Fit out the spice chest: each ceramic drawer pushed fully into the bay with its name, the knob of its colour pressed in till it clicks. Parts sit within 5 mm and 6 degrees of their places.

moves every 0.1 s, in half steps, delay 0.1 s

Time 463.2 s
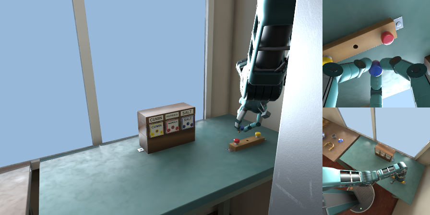C517 R575590456471592527414463535014t500484652i513507652m487508651e560532385

R409492487544518549500t500529481i465480470m533481473
R406496484542520549500
R404502483542520549500m532481473
R404506483544520549500
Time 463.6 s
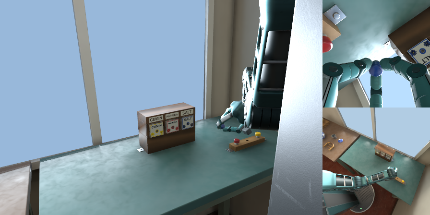C517 R555588454450565557438427528014t500484652i513507652m487508651e557542365

R406508484543522551500
R412508486541524551500
R420508491538524547500
R439508500534524542500
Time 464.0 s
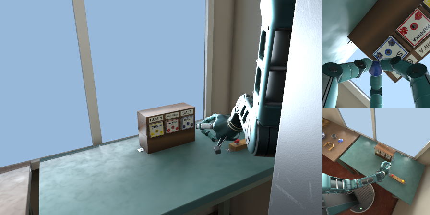C517 R536588452445524580472404509014t500484652i513507652m487508651e550547345

R464506506525520532500
R484506509514514520500i464481470
R494504506t500527483i466482472m530482476
R499502504502502501500t500521488i472486480m524486483
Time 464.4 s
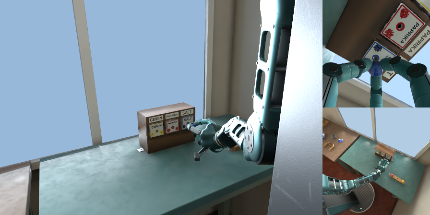C517 R529588453453500588492400496014t500484652i513507652m487508651e549548340

Ri473486481m523487484
Ri473486481
R497500503i472486481
R494500511i472486481
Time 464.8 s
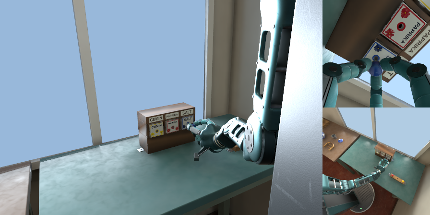C517 R529588453454500589492400496014t500484652i513507652m487508651e549548340

R491500518i472486481
R491500518i472486481
R491498518i472486480
R492500516i472486480
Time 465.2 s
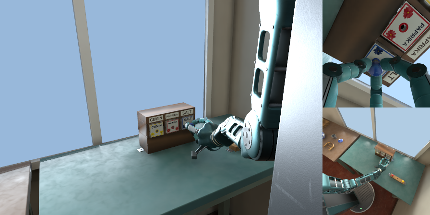C517 R527588457454500589492400495014t500484652i513507652m487508651e549547343

R493500513i472486480
Ri472487480
Rt499522487i471486479m525485483
Rt499522487i471486479m524486483
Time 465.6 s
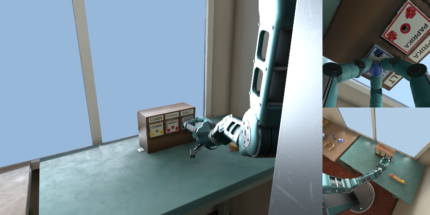C517 R526588459453500588492400496014t500484652i513507652m487508651e549547345

Rt499522487i470486479
R498500506t499526484i466483473m529483478
R494500511t499529481i464482469m532481474
R490500518t499529481i464482469
R488500523t499529482i464482470
R486500527t500528482i465480471m533481473
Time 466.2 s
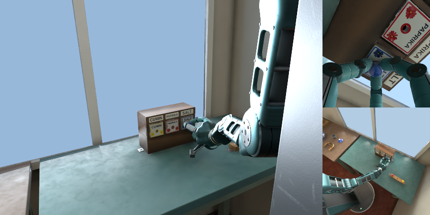C517 R526588459454500589492400496014t500484651i513507651m487508651e549547346

hold
R486500527
hold
hold
R492500512
